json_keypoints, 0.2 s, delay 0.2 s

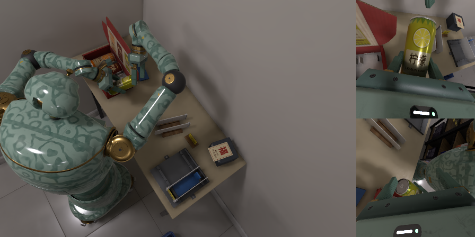R 408 -181 302, -58 -17 -80, -82 5 58, 100. L 398 -100 203, 24 -72 -65, -88 -44 17, 58. Base. Camera -178 -397 1250, 43 -1 -90, 27 -95 14
{"right": {"points": [477.4, -160.4, 398.2, 457.2, -184.1, 267.7, 359.2, -177.8, 337.0]}, "left": {"points": [369.6, -13.6, 280.7, 363.8, -117.2, 208.9, 432.4, -83.0, 196.1]}, "base": [0.0, 0.0, 0.000]}

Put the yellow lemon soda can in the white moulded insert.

{"right": {"points": [467.9, -134.0, 394.8, 463.3, -166.0, 264.5, 363.9, -187.0, 328.7]}, "left": {"points": [392.9, 11.3, 269.1, 402.4, -71.0, 176.0, 454.9, -29.0, 168.7]}, "base": [0.1, 0.0, 0.000]}
